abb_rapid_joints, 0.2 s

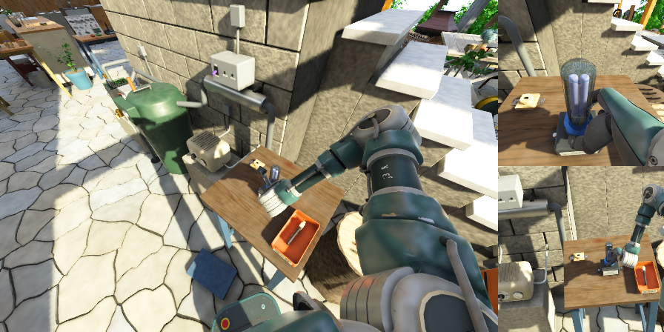R joints 92 46 -142 120 24 -83 -166, 483 -260 79, 55 11 -83, 17 -99 -2, 50, tips 15 14 124, 24 78 125, 6 79 125, -10 41 64, -21 39 58. Torso joints 769. Base. Camera 128 -30 688, 63 -21 -75, -32 -95 0
MoveAbsJ [91.8,45.9,-142.0,119.5,24.1,-83.0,-166.3], vmax, fine, tool0;
g_MoveTo 49.6;
Set_thumb [15.3,13.7,124.2];
Set_index [24.2,77.8,125.4];
Set_middle [6.1,78.9,125.2];
Set_ring [-10.1,40.6,64.4];
Set_little [-21.4,39.4,58.0];
Set_torso [768.7];
Set_base [0.0,0.0,0.0];

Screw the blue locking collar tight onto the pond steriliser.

MoveAbsJ [90.9,44.9,-140.4,118.7,27.1,-85.1,-164.6], vmax, fine, tool0;
g_MoveTo 33.6;
Set_thumb [20.2,67.2,102.3];
Set_index [21.3,50.0,117.4];
Set_middle [5.0,52.4,115.5];
Set_ring [-10.2,40.6,61.4];
Set_little [-20.4,40.4,55.0];
